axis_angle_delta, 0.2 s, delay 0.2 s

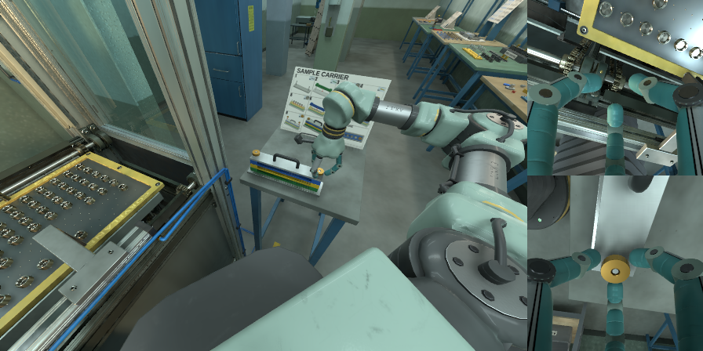R 386 -399 100, 0 0 -100, 35 -94 0, 34, tips 0 -25 146, 22 12 146, -21 12 147. L 349 470 225, 0 0 -100, 100 2 0, 32, tips 0 24 147, 21 -12 147, -20 -12 147. Base. Head -27 47. Camera 95 -36 532, 61 -31 -73, -45 -89 0

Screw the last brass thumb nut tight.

right position: 0.0 -0.1 0.0; rotation: 0.00 -0.01 1.00 50.8; gripper: 3.4; thumb: 0.0 0.1 0.0; index: 0.0 0.0 0.0; middle: 0.1 0.0 0.0
left gripper: 3.1; index: 0.0 0.0 0.0; middle: 0.1 0.1 -0.1
base: 0.0 0.0 0.0
